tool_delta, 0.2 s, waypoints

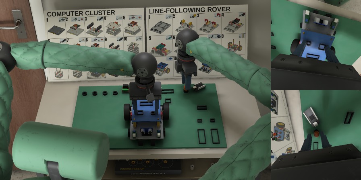R 154 1143 1418, 0 100 -1, 24 -1 -97, 30. L -10 1101 1214, 0 100 0, -100 0 2, 64. Camera 1190, -3 64 77, 100 4 0

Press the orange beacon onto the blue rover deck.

R500502512 L500500502500500500490
